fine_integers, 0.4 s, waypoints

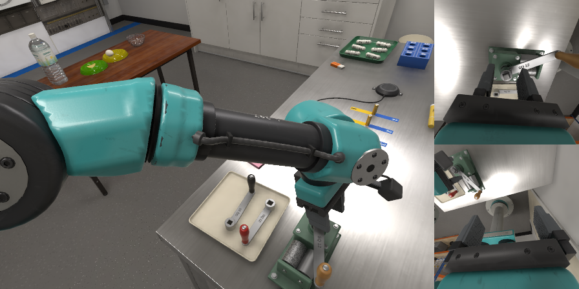R 649 -257 347, 0 0 -100, 0 -100 0, 94. L 733 -78 134, 0 -26 -97, -100 1 0, 44. Camera 431 -153 584, 47 57 -67, 69 -71 -12
64936,-25732,34660,31415,-1,-2,9400,73255,-7788,13393,20646,-20953,2773,4397

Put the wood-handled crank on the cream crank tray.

64928,-25727,34664,31416,-1,-2,9400,73050,-7654,10830,20627,-20972,2788,4397
